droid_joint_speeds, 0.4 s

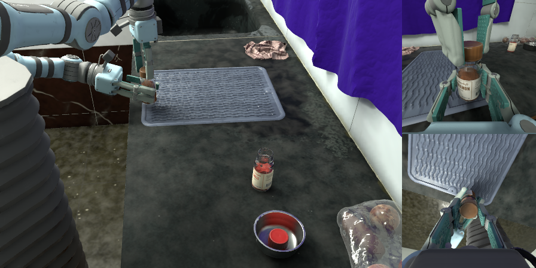R joints 61 -17 38 -8 -100 40, 531 -66 127, 0 0 -100, -45 -89 0, 37. L joints 31 -10 36 84 -50 71, 533 -70 61, 49 -85 -21, -87 -50 0, 41. Torso joints 391. Camera -118 -771 647, 62 49 -62, 62 -78 0

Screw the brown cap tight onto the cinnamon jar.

[0.01, 0.00, -0.02, 0.01, 0.01, 2.02, 1.00, 0.00, 0.00, 0.00, 0.00, 0.00, 0.00, 0.74, 0.000]
